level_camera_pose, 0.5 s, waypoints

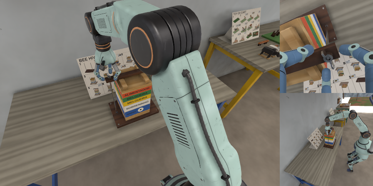R -152 437 519, 0 100 0, -89 0 47, 52, tips 0 -34 147, 30 17 146, -30 17 147. Base. Camera 1521, 0 74 68, 100 0 0
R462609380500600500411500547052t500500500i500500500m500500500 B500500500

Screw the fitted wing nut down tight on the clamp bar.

R461610380500600500412500547033t500510500i493496500m510494500
